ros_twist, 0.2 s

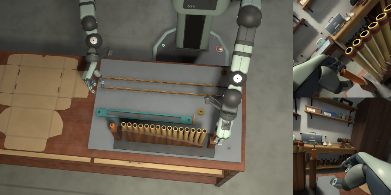R 542 -406 225, 58 44 -68, 76 -59 27, 19, tips 13 17 105, 13 62 105, 5 36 62, -8 34 55. L 698 100 217, 3 -10 -99, -100 1 -3, 31, tips 13 -18 104, 20 -62 105, 6 -62 105, -8 -34 53. Base. Camera 1066 -74 1664, -33 -8 -94, -10 99 -5

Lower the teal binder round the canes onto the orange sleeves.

right_twist: {linear: {x: 0.000, y: 0.000, z: 0.000}, angular: {x: 0.00, y: 0.00, z: 0.00}}
right_gripper: {position: 0.019}
right_thumb: {thumb_x: 0.000, thumb_y: 0.000, thumb_z: 0.000}
right_index: {index_x: 0.000, index_y: 0.000, index_z: 0.000}
right_middle: {middle_x: 0.000, middle_y: 0.000, middle_z: 0.000}
right_ring: {ring_x: 0.000, ring_y: 0.000, ring_z: 0.000}
left_twist: {linear: {x: 0.002, y: 0.008, z: 0.001}, angular: {x: 0.00, y: 0.00, z: 0.00}}
left_gripper: {position: 0.032}
left_thumb: {thumb_x: 0.000, thumb_y: 0.000, thumb_z: 0.000}
left_index: {index_x: 0.000, index_y: 0.000, index_z: 0.000}
left_middle: {middle_x: 0.000, middle_y: 0.000, middle_z: 0.000}
left_ring: {ring_x: 0.000, ring_y: -0.001, ring_z: 0.006}
cmd_vel: {linear: {x: 0.000, y: 0.000}, angular: {z: 0.00}}
